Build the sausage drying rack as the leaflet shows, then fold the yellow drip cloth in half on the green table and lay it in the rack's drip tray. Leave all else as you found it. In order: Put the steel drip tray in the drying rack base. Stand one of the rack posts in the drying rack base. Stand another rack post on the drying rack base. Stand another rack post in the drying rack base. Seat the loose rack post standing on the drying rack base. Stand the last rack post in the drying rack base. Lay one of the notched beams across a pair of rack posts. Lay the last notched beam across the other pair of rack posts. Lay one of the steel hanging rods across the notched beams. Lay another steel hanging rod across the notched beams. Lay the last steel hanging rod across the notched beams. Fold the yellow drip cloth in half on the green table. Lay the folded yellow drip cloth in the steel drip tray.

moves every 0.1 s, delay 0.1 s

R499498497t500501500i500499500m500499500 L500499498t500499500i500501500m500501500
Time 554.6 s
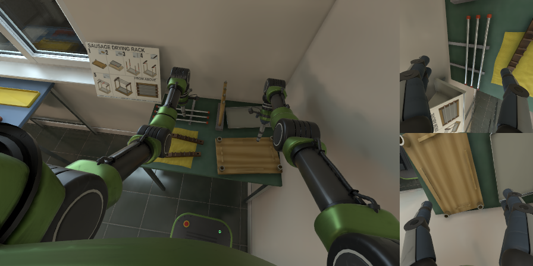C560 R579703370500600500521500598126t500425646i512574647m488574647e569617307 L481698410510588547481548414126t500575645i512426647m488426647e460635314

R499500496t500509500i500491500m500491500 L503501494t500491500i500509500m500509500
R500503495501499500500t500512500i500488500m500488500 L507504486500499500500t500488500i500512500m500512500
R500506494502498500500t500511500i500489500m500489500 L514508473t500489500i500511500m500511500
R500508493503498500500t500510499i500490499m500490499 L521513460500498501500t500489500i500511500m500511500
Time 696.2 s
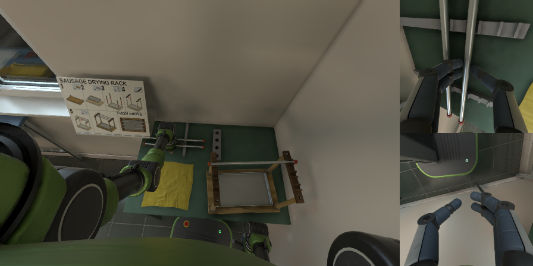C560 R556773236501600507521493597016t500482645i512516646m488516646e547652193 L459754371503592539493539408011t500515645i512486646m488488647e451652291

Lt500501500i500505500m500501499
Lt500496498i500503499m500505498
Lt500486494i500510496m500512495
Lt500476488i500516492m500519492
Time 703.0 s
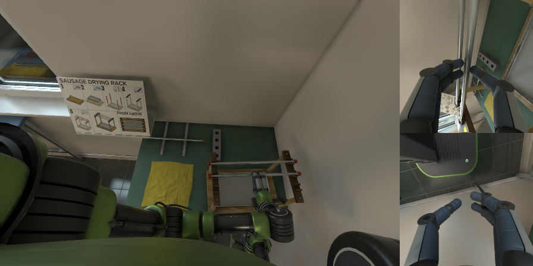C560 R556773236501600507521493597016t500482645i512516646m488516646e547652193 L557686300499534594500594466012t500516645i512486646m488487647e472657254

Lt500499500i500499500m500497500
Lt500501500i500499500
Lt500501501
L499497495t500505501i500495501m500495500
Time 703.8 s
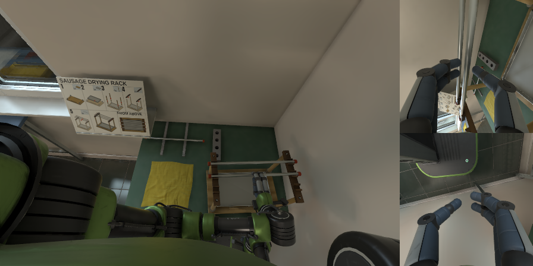C560 R556773236501600507521493597016t500482645i512516646m488516646e547652193 L557684297499534594500594466022t500520646i512481647m488480647e472657253

L482462527491500496500i500499500
L477465546491500495500
L473471558491500495500
L471480562491500496500
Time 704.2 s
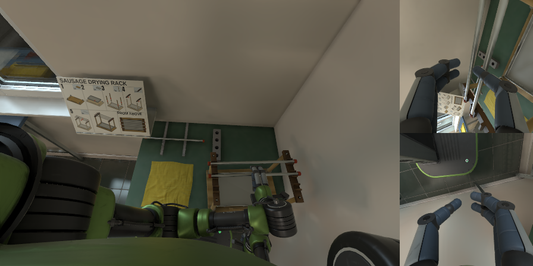C560 R556773237501600507521493597016t500482645i512516646m488516646e547652194 L553674303500542591504591458024t500521645i512480646m488480647e469658255

L470489564491500497500
L469499563491500499500
L468507562491500500500
L466515560491500501500
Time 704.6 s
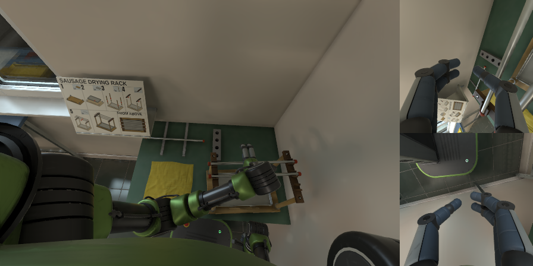C560 R556773236501600507521493597016t500482645i512516646m488516646e547652193 L544669323502552586507585448024t500521645i512480646m488480647e466658260

L464522557490500502500
L462527553490500503500
L460531549490500503500
L458535545490501503500
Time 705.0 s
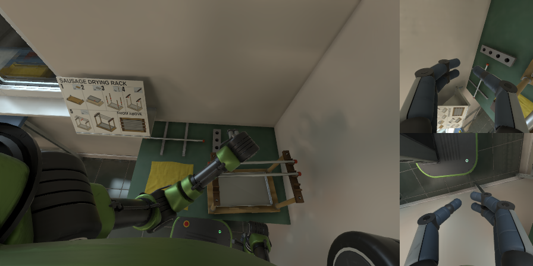C560 R556773236501600507521493597016t500482645i512516646m488516646e547652193 L533675342501561579505579439024t500521645i512480646m488480647e464658265

L456538541490501503500
L455540536490501503500
L454542532491501503500
L453544528492502502500
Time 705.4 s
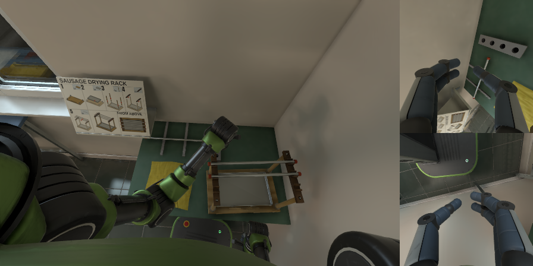C560 R556773236501600507521493597016t500482645i512516646m488516646e547652193 L520688356500570572502572430024t500521645i512480646m488480647e461658268

L452546525492502502500
L451547522493502501500
L451547520493502501500
L451547519494502501500
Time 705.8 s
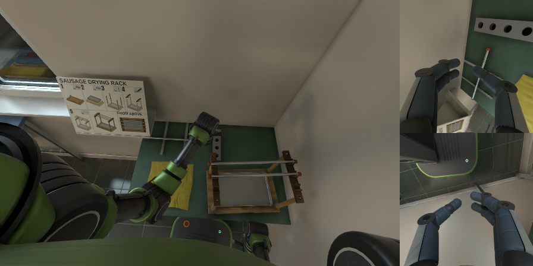C560 R556773236501600507521493597016t500482645i512516646m488516646e547652193 L505703365500576565499565424024t500521645i512480646m488480647e458658271

L451547518494502501500
L450547517494502500500
L450547516494502500500
L449546516494502500500
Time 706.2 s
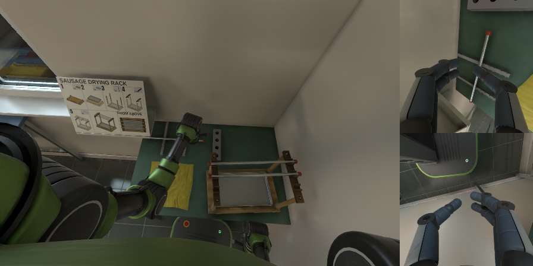C560 R556773236501600507521493597016t500482645i512516646m488516646e547652193 L489719372501581559496559419024t500521645i512480646m488480647e456658274

L449545517494502500500
L448544516494502500500
L449542515494502499500
L456536511495502499500
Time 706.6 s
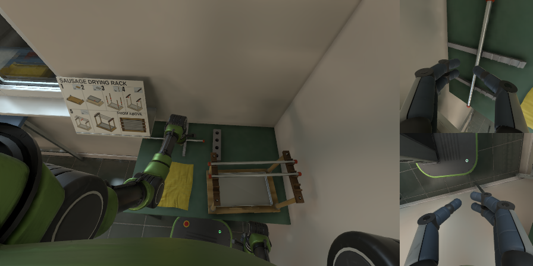C560 R556773236501600507521493597016t500482645i512516646m488516646e547652193 L472734378502585553495553416024t500521645i512480646m488480647e453656281

L466527508
L478517504498501500500
L487509502
hold
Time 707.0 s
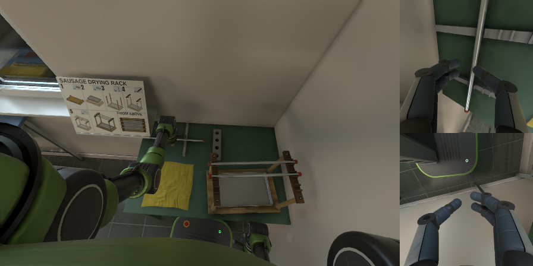C560 R556773236501600507521493597016t500482645i512516646m488516646e547652192 L460745381504587549493549413024t500521645i512480646m488480647e451653290

hold
L499500499
hold
hold
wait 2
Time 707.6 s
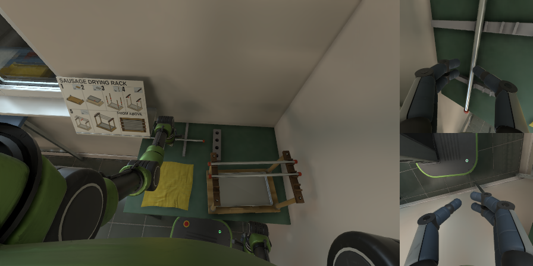C560 R556773236501600507521493597016t500482645i512516646m488516646e547652193 L458746381504587549493549413024t500521645i512480646m488480647e451652291

hold
L501499499
L502499498
hold
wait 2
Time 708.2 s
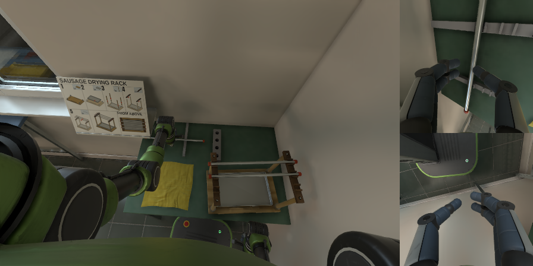C560 R556773236501600507521493597016t500482645i512516646m488516646e547652193 L459746381504587549493549413024t500521645i512480646m488480647e451652291

hold
L500505500498500500500t500498499i500501499m500503499
L501511501495499501500t500494498i500504499m500506498
L501516502493499501500t500498500i500502500m500503500
L501518502493499501500t500495499i500504499m500504499
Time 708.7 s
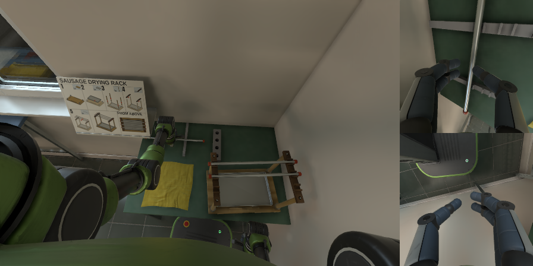C560 R556773236501600507521493597016t500482645i512516646m488516646e547652193 L459747381504588547493547412021t500519645i512481646m488482646e451651294

L500517501494500501500t500502502i500499501m500498501
L500514499495500500500t500502501
L500508498496500500500
Lt500502500
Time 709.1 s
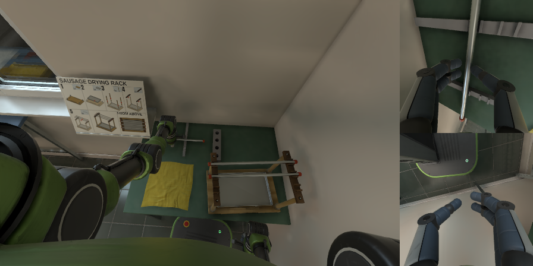C560 R556773236501600507521493597016t500482645i512516646m488516646e547652192 L459753382503591541493541409018t500518645i512483646m488483646e452644305

hold
L500499499t500496500i500504500m500504500
Li500505500m500505500
Lt500495500i500505500m500505500
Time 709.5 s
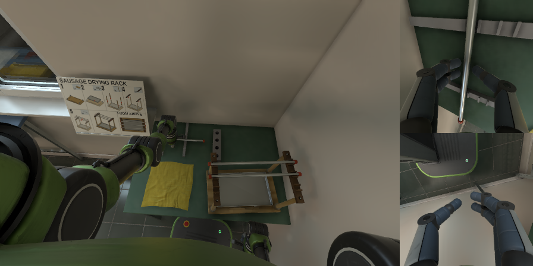C560 R556773236501600507521493597016t500482645i512516646m488516646e547652193 L459754381503592539493539408020t500519645i512482647m488482647e452642309

Lt500495500i500505500m500505500
Lt500495500i500505500m500506500
Lt500499500i500505500m500503500
Lt500495498i500504498m500505498
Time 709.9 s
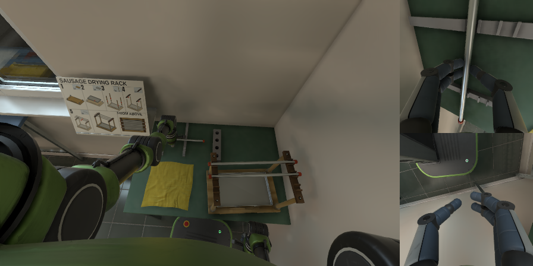C560 R556773236501600507521493597016t500482645i512516646m488516646e547652193 L459754381503592539493539408009t500514646i512488647m488488647e453641309

Lt500485492i500511494m500512494
Lt500476487i500518491m500518491
Lt500475486i500519491m500519491
Lm500519491
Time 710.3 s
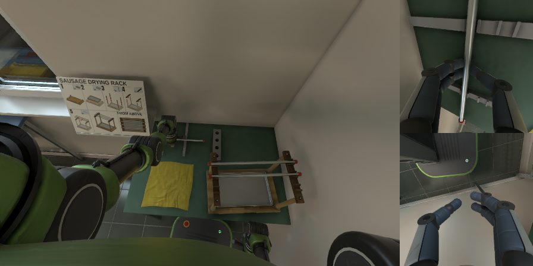C560 R556773236501600507521493597016t500482645i512516646m488516646e547652193 L459755381503592538493539408006t500512644i512489646m488489646e453641309

Lm500520490
hold
hold
L500492499503500500500
L502483498507500500500
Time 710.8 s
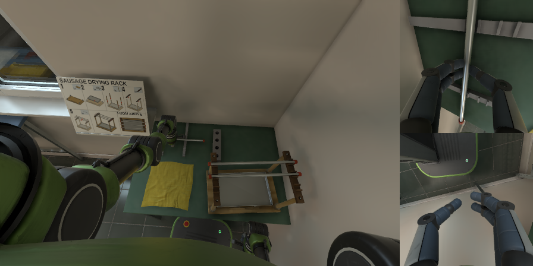C560 R556773236501600507521493597016t500482645i512516646m488516646e547652193 L459754381503592539493539408006t500512644i512489646m488489646e453641309

L512472494509499499500
L525464491510499498500
L541461487509498497500
L552461484507498497500
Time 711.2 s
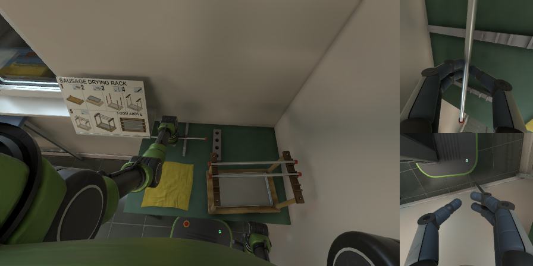C560 R556773236502600507521493597016t500482645i512516646m488516646e547652192 L464746380504588547495547412006t500512644i512489646m488489646e452651294

L558462482506498497500
L559461481505498496500
L557459480505498496500
L554456480504498497500
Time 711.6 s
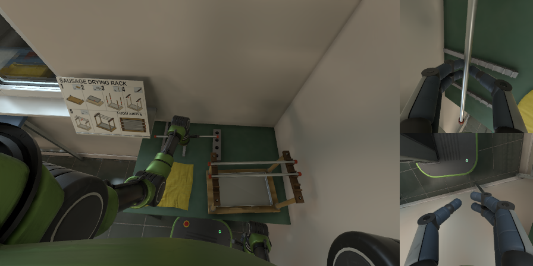C560 R556773236501600507521493597016t500482645i512516646m488516646e547652193 L482734375505585553499553415006t500512644i512489646m488489646e455656281

L551453481505498498500
L549449482505497499500
L546447482505497499500
L545445481506497500500
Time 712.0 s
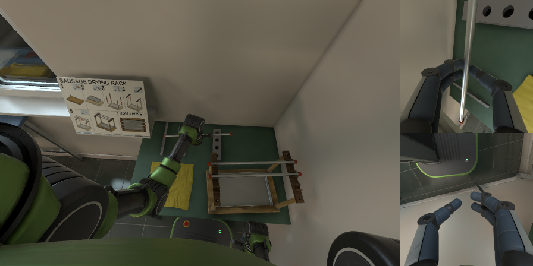C560 R556773236501600507521493597016t500482645i512516646m488516646e547652193 L499718369505582557502557418006t500512644i512489646m488489646e457657275

L543445479506498500500
L542446476507498500500
L541448471508498499500
L540450467508498499500
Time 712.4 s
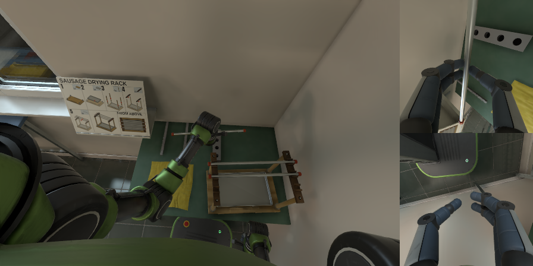C560 R556773236501600507521493597016t500482645i512516646m488516646e547652193 L513700362503578563504563422006t500512644i512489646m488489646e460658272

L539453462509498499500t500478488i500520490
L539456458509498498500
L539460454510499498500
L538463451510499498500
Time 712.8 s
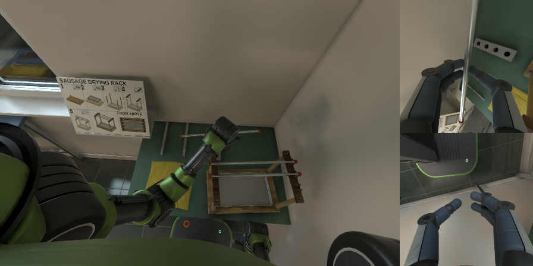C560 R556773236501600507521493597016t500482645i512516646m488516646e547652193 L526685350503571570507570429006t500512644i512489646m488489646e462658268

L537467447510500498500
L535471444510500498500
L534477440510500498500
L533484437510500499500
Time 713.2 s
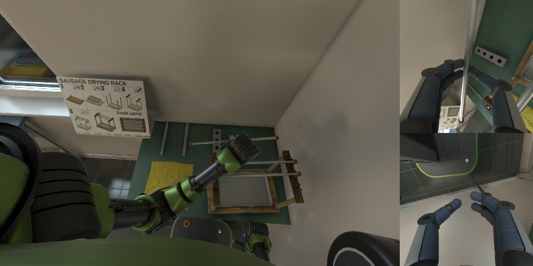C560 R556773236501600507521493597016t500482645i512516646m488516646e547652193 L538674333504562578509578438006t500512644i512489646m488489646e464658263

L532492435509500501500
L530499434509500503500
L528506434509500504500
L526511434509500505500
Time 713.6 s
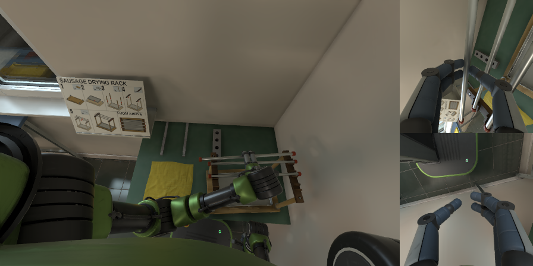C560 R556773236501600507521493597016t500482645i512516646m488516646e547652193 L548672313503553584508584447006t500512644i512489646m488489646e466658259

L523513435509500506500
L520514440508500506500
L514514453506500505500
L509514469
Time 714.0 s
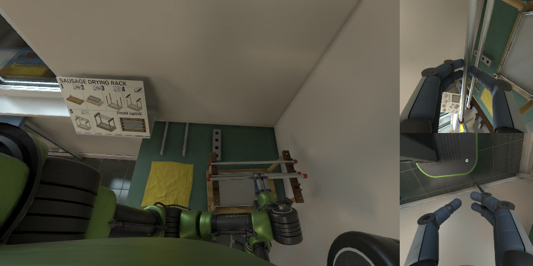C560 R556773236501600507521493597016t500482645i512516646m488516646e547652193 L556676292499544590502590456006t500512644i512489646m488489646e471657254

L504511484
L501507493
L499504498500500500500
hold
